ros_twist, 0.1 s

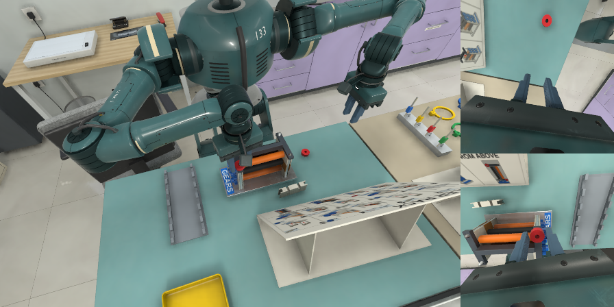R 357 -93 151, 0 0 -100, 10 -99 0, 34. L 311 286 152, 0 0 -100, -100 7 0, 29. Base. Camera 690 -193 661, -59 14 -80, 32 95 -7

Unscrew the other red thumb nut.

right_twist: {linear: {x: 0.000, y: 0.000, z: 0.000}, angular: {x: 0.00, y: 0.00, z: -2.21}}
right_gripper: {position: 0.034}
left_twist: {linear: {x: 0.000, y: 0.000, z: 0.000}, angular: {x: 0.00, y: 0.00, z: 0.00}}
left_gripper: {position: 0.029}
cmd_vel: {linear: {x: 0.000, y: 0.000}, angular: {z: 0.00}}
